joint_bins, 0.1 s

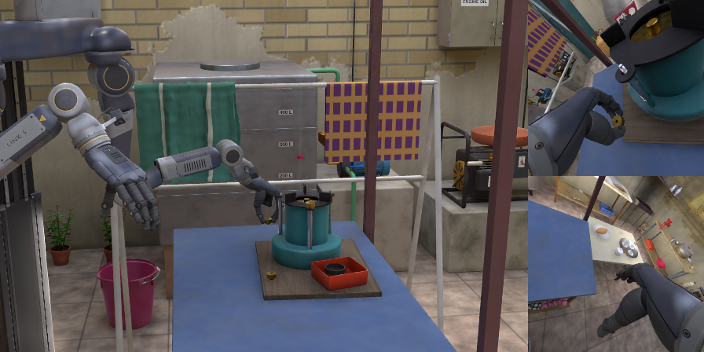R joints 54 57 -66 120 40 -98 40, 463 -204 331, 0 0 -100, 100 0 0, 96, tips 15 -12 123, 21 106 124, 4 106 125, -13 107 122, -28 104 102. L joints 54 8 -5 92 -3 -62 7, 360 536 96, 1 0 -100, -57 -82 -1, 17, tips 15 -30 124, 24 -61 125, 7 -64 125, -10 -43 56, -22 -42 51. Torso joints 714. Base. Camera 1268 -1162 735, -46 85 -26, 88 48 -1

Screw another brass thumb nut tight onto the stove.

128 128 128 128 128 128 128 255 128 128 128 128 128 128 128 128 128 128 128 128 128 128 128 126 136 127 136 129 110 126 7 128 128 128 128 128 128 128 128 128 128 128 128 128 128 128 128 128 128 128
